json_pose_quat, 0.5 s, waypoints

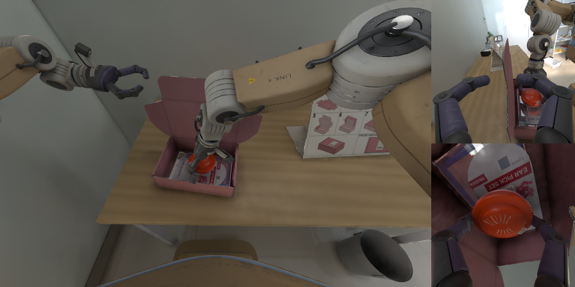R 401 51 60, 15 21 -97, -80 59 0, 85, tips 0 -53 146, 0 48 147. L 508 198 300, -4 -100 -7, -99 5 -11, 39, tips 0 28 130, 0 -28 130. Base. Head 0 49. Camera 106 3 503, 65 0 -76, 0 -100 0
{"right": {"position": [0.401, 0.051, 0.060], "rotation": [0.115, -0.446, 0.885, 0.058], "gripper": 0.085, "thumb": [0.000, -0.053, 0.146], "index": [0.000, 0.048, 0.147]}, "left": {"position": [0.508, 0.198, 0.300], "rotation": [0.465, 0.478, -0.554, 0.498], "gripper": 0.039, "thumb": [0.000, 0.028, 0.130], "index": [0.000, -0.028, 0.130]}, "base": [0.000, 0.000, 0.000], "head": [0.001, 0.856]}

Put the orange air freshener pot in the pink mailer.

{"right": {"position": [0.402, 0.051, 0.042], "rotation": [0.117, -0.446, 0.886, 0.058], "gripper": 0.087, "thumb": [0.000, -0.055, 0.146], "index": [0.000, 0.050, 0.147]}, "left": {"position": [0.509, 0.198, 0.300], "index": [0.000, -0.028, 0.131]}, "head": [0.002, 0.856]}
